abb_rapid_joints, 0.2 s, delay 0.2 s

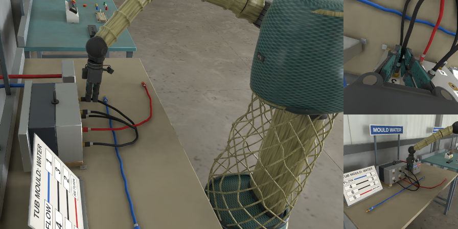R joints 108 13 41 71 -58 -54 41, 931 -78 159, 9 -1 -100, 0 100 -1, 12. Torso joints 768. Camera 1036 1191 925, -30 -78 -54, -95 28 12
MoveAbsJ [108.0,12.9,40.9,70.7,-57.7,-53.7,41.4], vmax, fine, tool0;
g_MoveTo 11.7;
Set_torso [768.3];

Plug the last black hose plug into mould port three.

MoveAbsJ [108.7,13.3,40.7,72.3,-58.5,-52.7,42.6], vmax, fine, tool0;
g_MoveTo 0.0;
